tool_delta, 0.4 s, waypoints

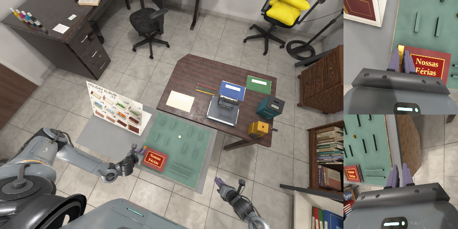R 280 876 -86, -20 86 48, 89 37 -29, 14. L -199 910 93, 20 84 50, 93 0 -37, 14. Base. Camera 979, 0 93 36, 100 0 0

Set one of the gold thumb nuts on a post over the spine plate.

R500500500500500500500 L511501514500500500486 B500500500
